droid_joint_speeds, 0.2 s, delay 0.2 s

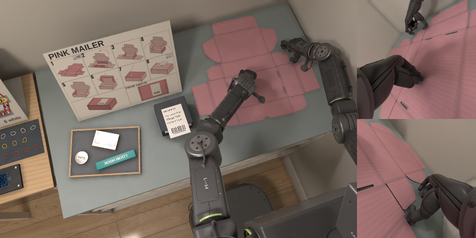R joints 36 20 4 46 45 -49 -47, 647 -361 804, 14 4 -99, 95 29 15, 27, tips 13 12 91, 13 67 92, 5 36 62, -8 33 55, -18 32 50. L joints 58 -6 -84 47 50 -39 16, 565 -144 813, 0 -1 -100, -71 71 -1, 0, tips 12 -43 101, 19 -36 103, 2 -38 103, -10 -42 102, -23 -44 92. Torso joints 772. Base. Camera 202 270 1888, 28 -10 -95, -32 -95 0

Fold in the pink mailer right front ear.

[-0.01, 0.00, 0.00, 0.02, 0.00, 0.00, 0.01, 0.66, 0.000, 0.000, 0.000, 0.000, 0.000, 0.000, 0.000, 0.000, 0.000, 0.000, 0.000, 0.000, 0.000, 0.000, 0.000, 0.00, 0.01, 0.00, 0.02, -0.01, 0.00, 0.01, 1.00, 0.000, 0.000, 0.000, 0.000, 0.000, 0.000, 0.000, 0.000, 0.000, 0.000, 0.000, 0.000, 0.000, 0.000, 0.000, 0.000, 0.000, 0.000, 0.00]
